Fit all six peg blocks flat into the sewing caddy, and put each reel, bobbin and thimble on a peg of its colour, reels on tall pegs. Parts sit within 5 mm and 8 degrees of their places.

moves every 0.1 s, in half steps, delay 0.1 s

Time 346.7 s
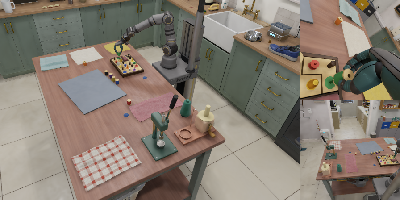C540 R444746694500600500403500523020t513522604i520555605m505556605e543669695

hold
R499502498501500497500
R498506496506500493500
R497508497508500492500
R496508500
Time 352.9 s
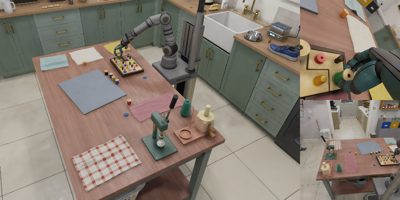C540 R444754694504600503403503523021t513522604i520555605m505556605e537670698

Rt500498500i500502500m500502500
R498498501t500498500i500503500m500502500
R498488501t500495500i500505500m500506500
R498476496t500495500i500506500
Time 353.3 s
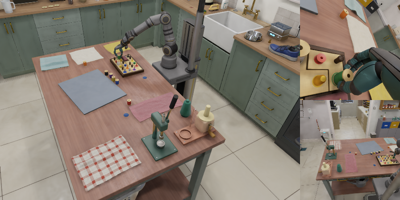C540 R444754694504600503403503523025t513520604i520557605m506558605e537670698

R495464476500498500500
R490460450m500502500
R485472417498494501500
R481488391496492502500i500501500e471508508
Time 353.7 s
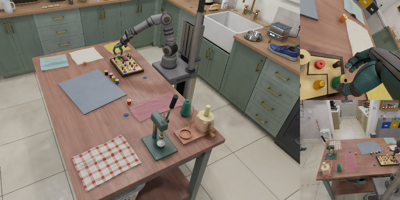C540 R443748690503600504402503522035t513515604i520563605m506563605e539670697

R479500377496488502500e454514510
R478504373497488503500e444520506
R478506373497488503500
R478508373497488503500
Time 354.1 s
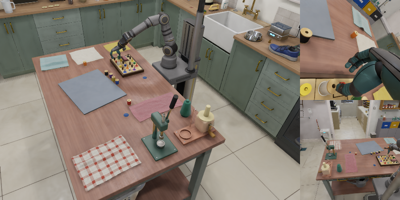C540 R440747669502600502401502516036t513515604i520564605m506564605e532672697

R478508373496488502500
R479510377498490501500
R483520390499492503500
R485530411499492503500
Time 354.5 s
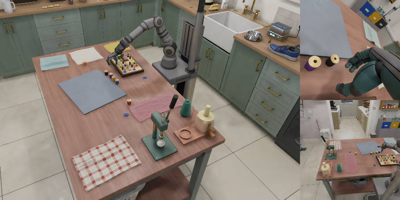C540 R436748645501600501400501509036t513515604i520564605m506564605e519678694

R490536444
R496534474
R499522492
R500510500498500501500
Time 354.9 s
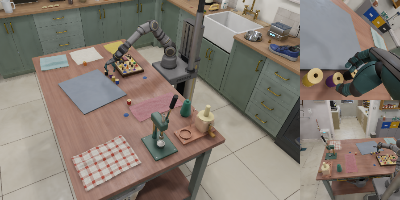C540 R434754633500600501400500505036t513515604i520564605m506564605e512683688

hold
hold
hold
R500504500
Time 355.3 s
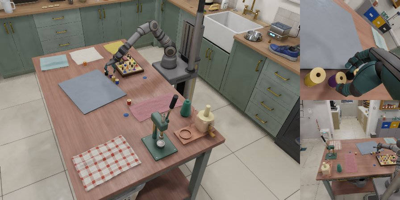C540 R434756633500600500400500505036t513515604i520564605m506564605e512683688

R500510500
R500518500
R500524500
R500522500e488508503
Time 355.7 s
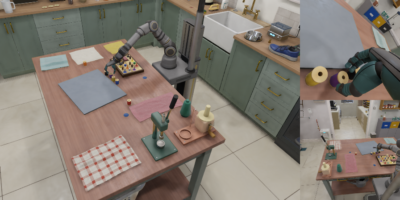C540 R434758632500600500400500505036t513515604i520564605m506564605e511683687

R498518501
R499510503
hold
hold
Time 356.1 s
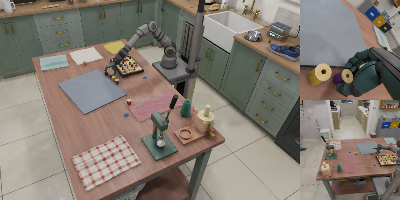C540 R434761632500600500400500505036t513515604i520564605m506564605e510685688

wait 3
R500502500t500505500i500496500m500495500
R500504500
Ri500496500m500495500
Rt499504500i500496500m500496500
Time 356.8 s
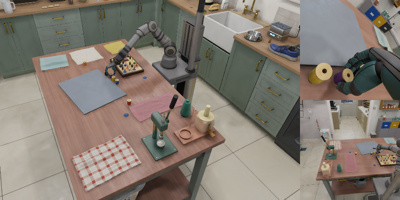C540 R434761632500600500400500505029t513518604i520560605m506560605e510685688

Rt499504500i500496500m500497500
Rt500503499i499499500m500498499
Rt501507498i499498499m500496498
Rt501510497i499497499m499494498
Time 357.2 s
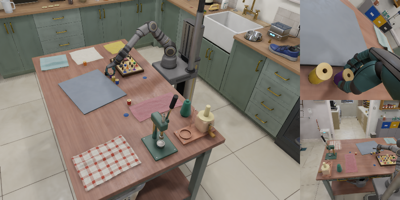C540 R434762632500600500400500505023t513521604i520557605m506557605e510685688

hold
hold
R498488501m500494498
R500474500t500507499i500497500
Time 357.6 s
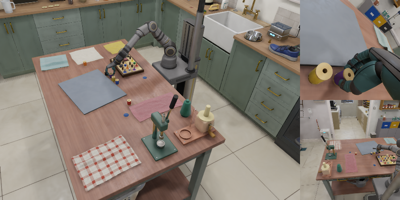C540 R434761632500600500400500505021t513523604i520557605m505557605e510685688

R503452503500504500500
R514438507500508500500
R537432517500518500500t499509498i500496499m500493498
R563436528500526500500
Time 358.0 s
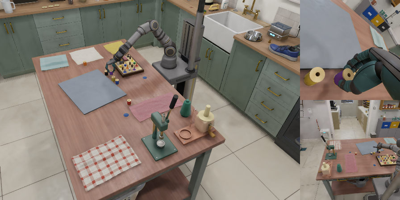C540 R436753633500600500400500508021t513523604i520556605m505557605e512682688

R588452539502532499500
R601470545502534499500
R606482547501536497500
R606486547499536498500
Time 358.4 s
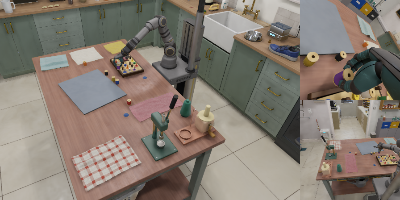C540 R452744640499600500404499528020t513523604i520555605m505556605e527673689

R604486548499536498500
R602488549502534499500
R591496542502528499500
R575508534501522497500e589504485
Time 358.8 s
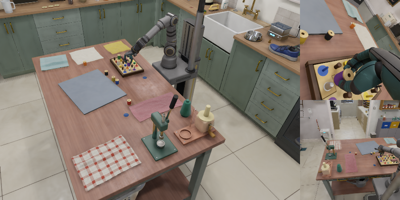C540 R471742649499600500412499548020t513523604i520555605m505556605e549668687

R548518521e554504489
R524524512e521502493
hold
R499508503
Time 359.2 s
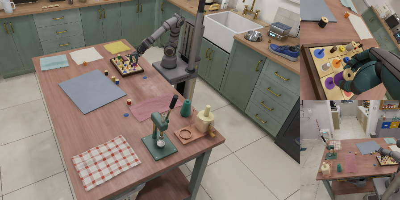C540 R479745652500600500416500554020t513523604i520555605m505556605e561669685

hold
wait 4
R498502501
R498506501501500502500
R498508501
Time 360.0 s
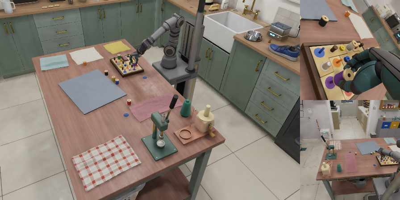C540 R479746653500600500416500554020t513523604i520555605m505556605e560669685

R498510501
R498510501
R498510501
R499510498
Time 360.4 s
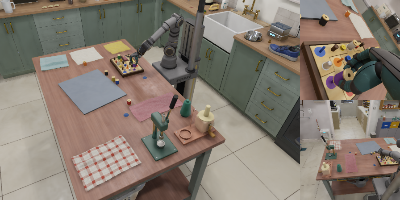C540 R479748653500600501416499554020t513523604i520555605m505556605e559669685

R499512498
R498512501
R499512503
R498512501
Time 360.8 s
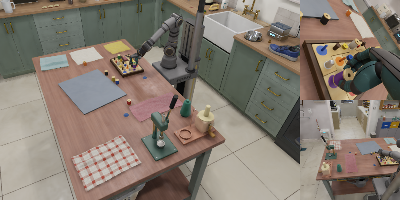C540 R479750652500600500416499554020t513523604i520555605m505556605e558669685

R498512501
R498512501
R498512501
R498510501
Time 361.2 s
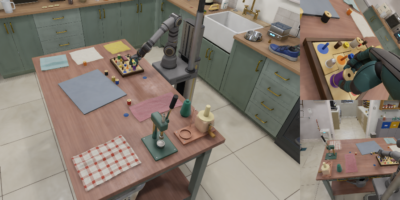C540 R479752653500600501416499554020t513523604i520555605m505556605e556668685

R498510501
R498508501
R498506501
hold
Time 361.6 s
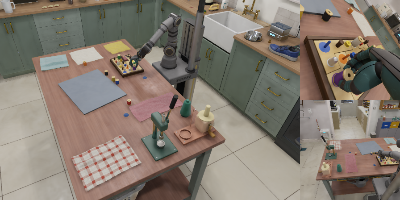C540 R479754653500600500416499554020t513523604i520555605m505556605e554668686

hold
Rt501510498i499496499
hold
hold
hold
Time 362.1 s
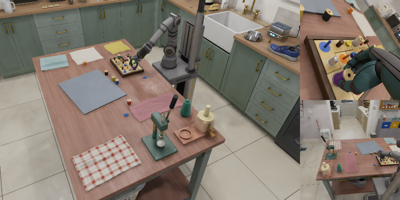C540 R479754653500600500416499554020t513523604i520555605m505556605e554668686

Rt500506499i499498500m500495499
R498502501
hold
Rt500508498
Rt500510498i500497499m500495498
R499500503t500505499i500498499m500497499
R499498503t500499500i499500500m500499500
Ri500501500m500501500
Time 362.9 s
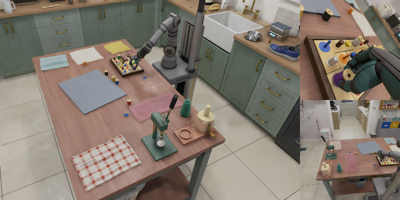C540 R479754653500600500416499554021t513522605i520555605m505556605e554668686

R498498501t500498500i500502500m500502500
Rt500498500i500503500m500503500
Rt500497500i500503500m500503500
R498494501t500495500i500506500m500506500
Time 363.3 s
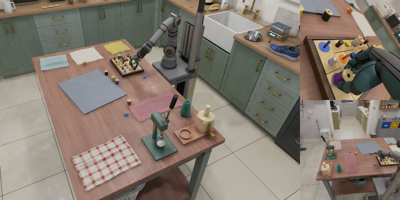C540 R479754653500600500416499554026t513519605i519558605m505559606e554668686

R498484501
R488472498
R472462494
R443466489
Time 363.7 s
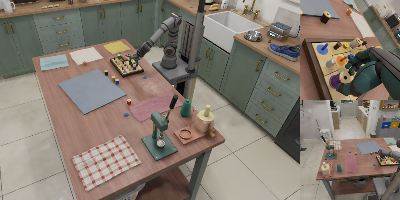C540 R478750653499600500416499554035t513515605i519563605m505564606e556668685

R413480484
R390496481
R381506478
R380510476
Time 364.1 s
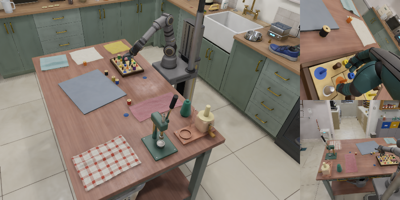C540 R463747649500600501416500554036t513515605i519563605m505564606e540669689

R380512476
R381512478498500501500
R381512478
R390516481
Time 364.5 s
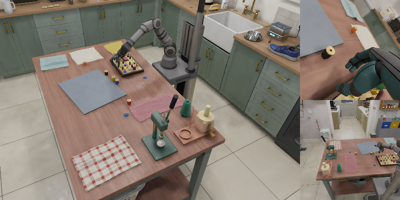C540 R441749645501600500416501555036t513515605i519563605m505564606e517679689

R404522481e430568473
R431526485e450556478
R459528491
R485522495
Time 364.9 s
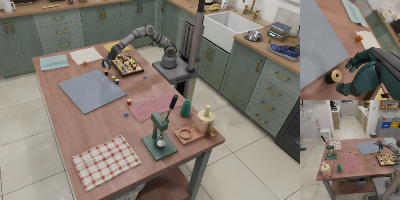C540 R424753642501600500416501555036t513515605i519563605m505564606e504691684

R497512499
R500504500
hold
hold
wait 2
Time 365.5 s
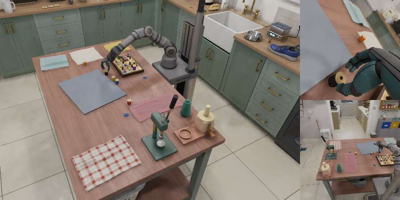C540 R423756641500600500416500554036t513515605i519563605m505564606e502693683

R500498500
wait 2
R500504500
R500510500
R500518500
R500522500
R500522500
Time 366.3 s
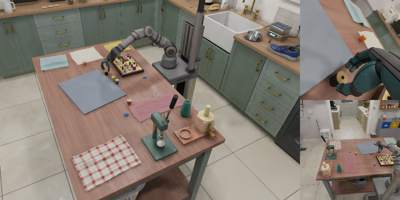C540 R423757641500600500416500554036t513515605i519563605m505564606e502693683

R500518500
hold
hold
hold
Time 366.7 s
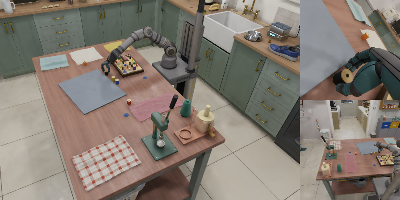C540 R423761641500600500416500554036t513515605i519563605m505564606e502694682

R500502500t500504500i501498501m500496500
R500504500t500506500i501496501m500494500
Rt500506500
Rt500503500i500496500
Rt500505499i499496499m500497499
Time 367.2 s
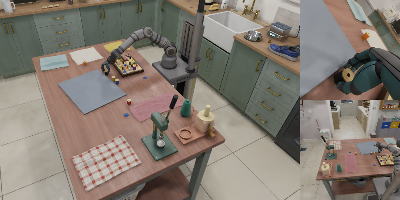C540 R424761641500600500416500554027t513520605i520560606m505559606e501695682

Rt500502500i500497500
Rt500503499i500497499
Rt500506499i500496499m500496499
Rt501510497i499495498m500494498
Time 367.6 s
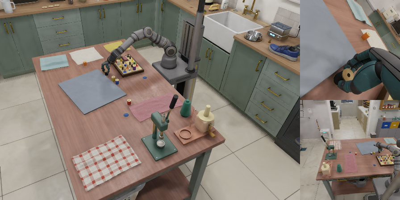C540 R424761641500600500416500554023t513522604i520557606m505558605e501695682

hold
Rt501510497
R499496503
R499486503t500509498
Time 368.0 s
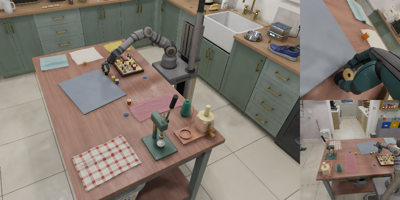C540 R424761641500600500416500554020t513523604i520556605m505557605e501695682

R500470500i500495499
R500446500500502500500
R504424505
R514410524502504499500
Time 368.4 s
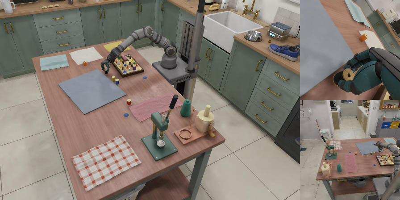C540 R423757641500600500416500555020t513523604i520555605m505557605e503693682

R530408546500506500500e540452533
R546434574500508500500e556440552
R559464595500508500500
R566488607502510499500
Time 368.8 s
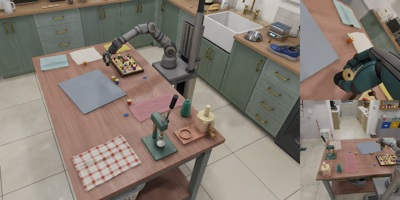C540 R428741648500600500418500557020t513523604i520555605m506557605e509685688

R569498610501510497500
R569500610501508497500
R569500608499508498500
R569500608500508500500
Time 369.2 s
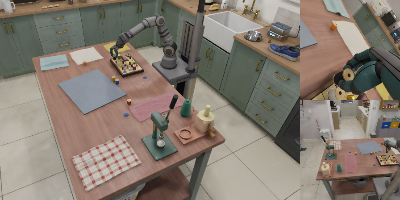C540 R440740668500600500421500562020t513523604i520555605m506557605e527673695

R567500609502510499500
R567500609502510499500
R565502605501508497500
R559510595499506498500
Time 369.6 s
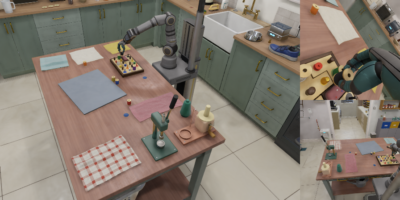C540 R453740688500600500425500566020t513523604i520555605m506557605e547668690

R548520580
R530528551500502500500
R514530524
R503520507
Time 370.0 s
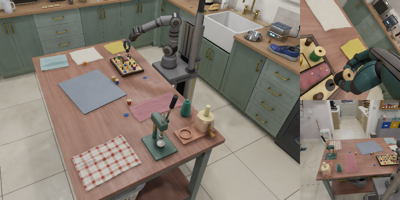C540 R462743704500600500427500568020t513523604i520555605m506557605e557669685

hold
hold
R499500498
hold
hold
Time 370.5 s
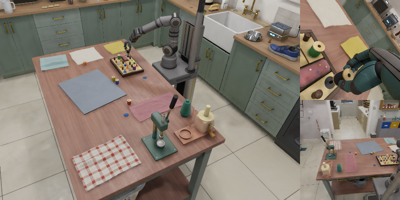C540 R463746704500600500427500568020t513523604i520555605m506557605e556669685

R498504501501502497500
R496508500502502495500
R496510500
R497510499
